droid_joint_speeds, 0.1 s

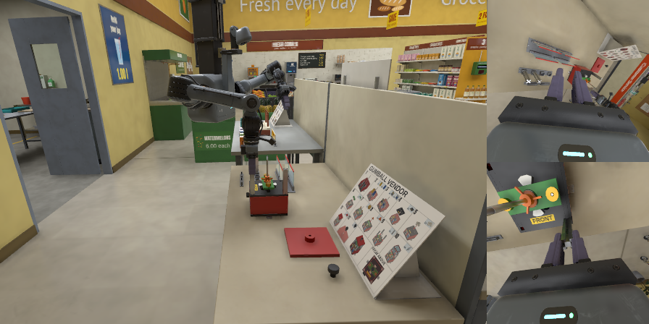R joints 121 66 -131 103 -76 9 -82, 445 -443 220, 0 0 -100, 43 -90 0, 19. L joints 127 71 -98 138 -65 15 27, 405 192 416, 37 -43 -82, 53 -63 57, 20. Torso joints 424. Base. Camera 895 -1457 631, -41 85 -32, 90 43 -3

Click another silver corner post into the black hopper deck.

[-0.10, -0.01, -0.01, -0.03, 0.09, -0.04, -0.01, 0.99, 0.00, 0.00, 0.00, 0.00, 0.00, 0.00, 0.00, 0.78, 0.000, 0.000, 0.000, 0.00]
